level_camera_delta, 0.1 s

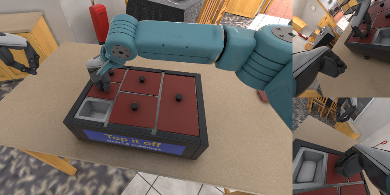R -145 335 327, -5 100 -3, -76 -2 65, 10, tips 15 32 124, 21 59 126, 4 56 125. L -350 273 335, 0 100 0, -57 0 -82, 0, tips 10 -45 122, 22 -48 125, 3 -54 126. Base. Head 0 50. Camera 459, 0 77 64, 100 0 0

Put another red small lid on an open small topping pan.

R500501500500500500495t500499500i500499500m500499500 L500500500t501500500i500501500m501503499 B500500500 E501500
